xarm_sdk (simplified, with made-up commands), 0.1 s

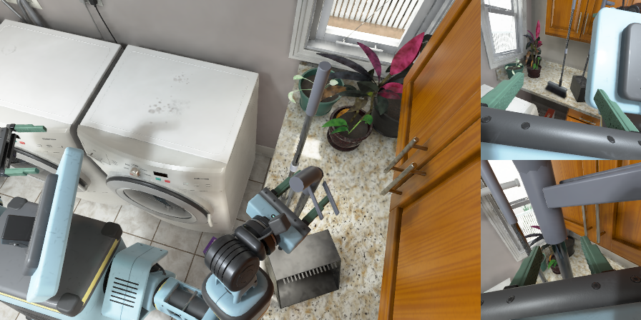R 262 -634 1632, 84 -52 -15, -52 -85 0, 60. L 257 68 1473, 31 -95 -7, -95 -31 -8, 110. Camera 12 -572 2226, 42 13 -90, 26 -97 -2
right.set_servo_cartesian([261.6, -634.3, 1631.5, 178.6, -81.6, -30.3])
right.set_gripper_position(464)
left.set_servo_cartesian([257.2, 67.8, 1472.9, -130.9, -83.8, -121.1])
left.set_gripper_position(850)

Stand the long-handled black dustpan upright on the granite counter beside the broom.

right.set_servo_cartesian([260.6, -634.6, 1631.5, 178.8, -81.6, -30.4])
left.set_servo_cartesian([257.3, 67.7, 1472.8, -131.1, -83.8, -120.9])
